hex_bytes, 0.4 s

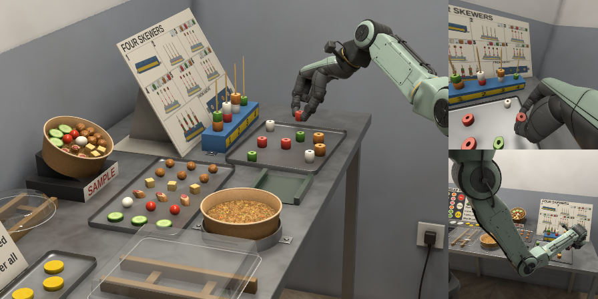R 176 614 1741, -38 90 -19, -45 0 89, 6, tips 20 37 148, 21 74 150, 8 52 86, -13 48 76. Base. Camera 672, -1 38 93, 100 2 0

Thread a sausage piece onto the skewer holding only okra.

A12A4353A6CC7FEAA8FFF80380C8008008008008028037BF8008077C7800800800
